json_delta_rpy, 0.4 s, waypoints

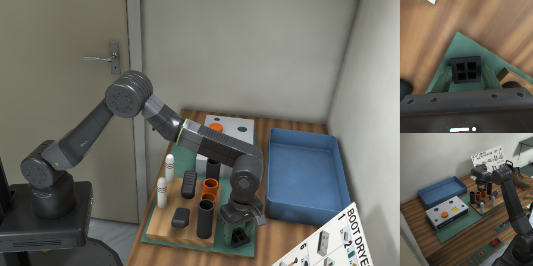R 632 -303 830, 0 0 -100, -93 -36 0, 55. Base. Camera 394 -1035 1673, 13 82 -55, 99 -12 5

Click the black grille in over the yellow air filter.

{"arm": {"position": {"x": -1.5, "y": 23.5, "z": 82.0}, "rotation": {"roll": -0.4, "pitch": -0.6, "yaw": -3.4}, "grip": 0.42}, "base": {"forward": -0.1, "left": -0.1, "turn_left": 0.0}}
